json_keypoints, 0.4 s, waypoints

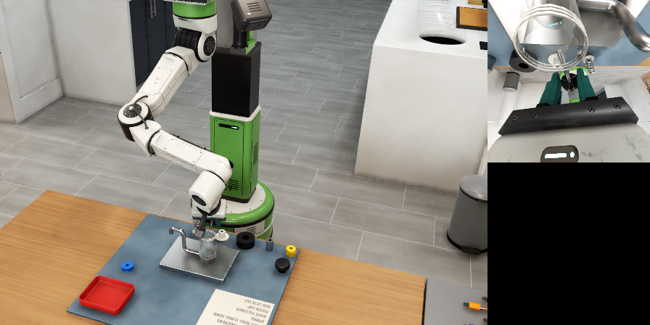R 730 213 93, -50 -14 -86, 27 -96 0, 32. Base. Camera 1951 704 1078, -82 -27 -51, -32 95 2
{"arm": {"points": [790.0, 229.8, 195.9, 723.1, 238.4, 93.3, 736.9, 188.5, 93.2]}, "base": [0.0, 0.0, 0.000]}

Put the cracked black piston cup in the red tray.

{"arm": {"points": [793.1, 215.4, 197.8, 733.6, 211.2, 93.2, 738.4, 191.8, 93.1]}, "base": [0.0, 0.1, 0.000]}
